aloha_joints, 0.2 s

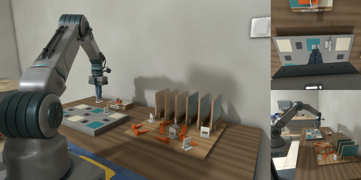R joints -31 46 4 70 -3 63 32, 585 349 941, 0 0 -100, 6 -100 0, 2. Torso joints 504. Base. Camera -132 -457 1202, 78 59 -21, 60 -80 -2
[-0.547, 0.810, 0.069, 1.230, -0.052, 1.103, 0.561, 0.02, 0.504, 0.000, 0.000, 0.000]

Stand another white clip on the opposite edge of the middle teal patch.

[-0.624, 0.888, 0.058, 1.085, -0.052, 1.163, 0.659, 0.00, 0.504, 0.000, 0.000, 0.000]
